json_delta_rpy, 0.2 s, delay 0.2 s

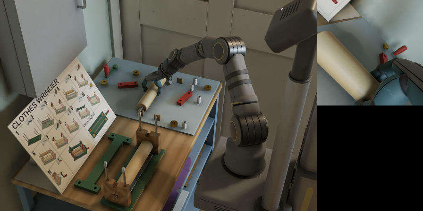R 513 -281 34, 0 0 -100, 100 0 0, 35, tips 13 15 104, 18 62 105, 4 63 105. Base. Camera -86 1102 1249, 29 -70 -65, -93 -38 -1

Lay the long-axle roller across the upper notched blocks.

{"arm": {"position": {"x": 11.3, "y": 24.2, "z": 27.2}, "grip": 0.25}}
